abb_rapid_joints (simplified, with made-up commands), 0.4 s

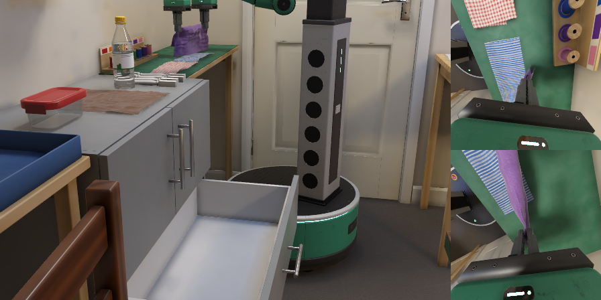R joints 14 2 -25 98 7 -110 116, 504 -97 920, 0 -1 -100, 100 1 0, 8. L joints 46 30 -76 99 52 -87 -24, 500 105 921, -1 0 -100, 100 1 -1, 2. Torso joints 848. Base. Camera -868 1855 1127, 51 -80 -32, -84 -54 0
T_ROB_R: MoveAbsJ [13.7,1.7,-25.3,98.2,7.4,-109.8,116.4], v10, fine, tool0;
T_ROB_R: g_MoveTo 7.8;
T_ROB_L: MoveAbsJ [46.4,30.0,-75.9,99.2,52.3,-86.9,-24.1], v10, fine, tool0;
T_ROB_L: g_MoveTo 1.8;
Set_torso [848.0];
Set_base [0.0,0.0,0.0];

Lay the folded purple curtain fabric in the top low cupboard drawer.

T_ROB_R: MoveAbsJ [13.7,1.8,-25.4,98.2,7.4,-109.8,116.5], v300, fine, tool0;
T_ROB_R: g_MoveTo 4.3;
T_ROB_L: MoveAbsJ [46.3,30.3,-75.8,99.5,52.2,-86.6,-24.1], v300, fine, tool0;
T_ROB_L: g_MoveTo 0.0;
Set_base [0.1,0.0,11.8];
